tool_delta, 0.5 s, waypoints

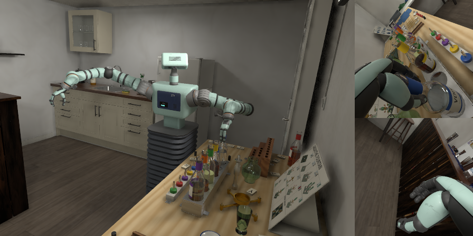R -774 355 1519, 0 100 0, -83 0 -56, 44, tips 12 11 104, 18 68 105, 3 68 106. L 283 428 1222, 2 100 -5, 31 4 95, 21, tips 12 -22 104, 19 -55 105, 3 -55 105. Base. Camera 1448, 2 25 97, 100 -6 0

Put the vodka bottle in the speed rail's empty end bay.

R499500500500500500501t500500500m500501500 L501501508500500500485t503481494i498513496m501506498 B500500500
